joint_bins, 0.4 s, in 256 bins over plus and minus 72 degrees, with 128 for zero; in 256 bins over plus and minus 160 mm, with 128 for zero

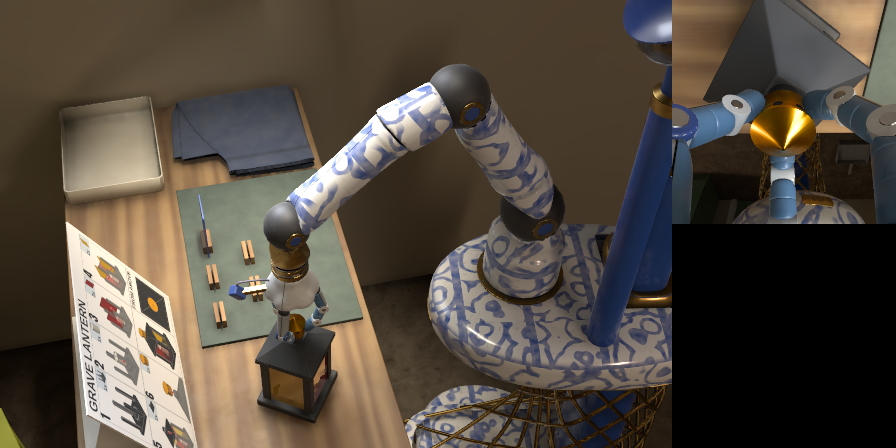R joints -16 23 4 104 -2 53 131, 479 151 1015, 0 0 -100, -33 -94 1, 29, tips 0 -23 146, 19 11 146, -20 10 146. Torso joints 576. Base. Camera 426 1212 2384, -1 -69 -73, -100 3 -1

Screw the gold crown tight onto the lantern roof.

128 128 128 128 129 128 129 28 128 122 130 136 130 131 120 132 131 128 128 128 128
